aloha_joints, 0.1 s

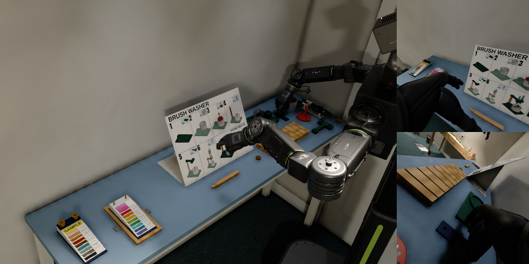R joints 49 57 -72 53 -55 62 82, 492 -411 32, 0 0 -100, 30 95 0, 23, tips 13 15 91, 14 64 92, 5 37 62, -8 33 55, -18 33 50. L joints 91 90 -98 129 -118 49 -85, 461 302 270, 17 -56 -81, -84 -51 18, 81, tips 12 11 103, 20 -89 104, 5 -90 106, -8 -34 55, -18 -33 50. Torso joints 801. Base. Camera 28 1417 1157, 38 -72 -58, -86 -51 8
[1.584, 1.576, -1.717, 2.249, -2.058, 0.850, -1.489, 1.00, 0.012, 0.011, 0.103, 0.020, -0.089, 0.104, 0.005, -0.090, 0.106, -0.008, -0.034, 0.055, -0.018, -0.033, 0.050, 0.857, 0.995, -1.261, 0.925, -0.963, 1.088, 1.425, 0.29, 0.013, 0.015, 0.091, 0.014, 0.064, 0.092, 0.005, 0.037, 0.062, -0.008, 0.033, 0.055, -0.018, 0.033, 0.050, 0.801, 0.000, 0.000, 0.000]

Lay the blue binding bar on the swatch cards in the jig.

[1.584, 1.576, -1.717, 2.249, -2.057, 0.850, -1.489, 1.00, 0.012, 0.010, 0.103, 0.020, -0.089, 0.105, 0.005, -0.090, 0.106, -0.008, -0.034, 0.055, -0.018, -0.033, 0.050, 0.831, 0.945, -1.254, 0.845, -0.952, 1.083, 1.360, 0.28, 0.014, 0.014, 0.091, 0.014, 0.064, 0.091, 0.005, 0.036, 0.063, -0.008, 0.033, 0.055, -0.018, 0.033, 0.050, 0.801, 0.000, 0.000, 0.000]
